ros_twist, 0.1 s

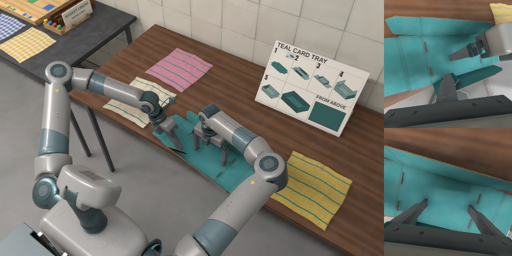R 619 -11 15, 1 0 -100, -1 -100 0, 128. L 564 110 49, 11 -42 -90, -19 -90 40, 0. Base. Camera -120 -497 1257, 51 39 -77, 58 -81 -4

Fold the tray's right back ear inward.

right_twist: {linear: {x: 0.000, y: 0.000, z: 0.000}, angular: {x: 0.00, y: 0.00, z: 0.00}}
right_gripper: {position: 0.128}
left_twist: {linear: {x: -0.001, y: -0.008, z: -0.006}, angular: {x: 0.00, y: 0.00, z: 0.00}}
left_gripper: {position: 0.000}
cmd_vel: {linear: {x: 0.000, y: 0.000}, angular: {z: 0.00}}
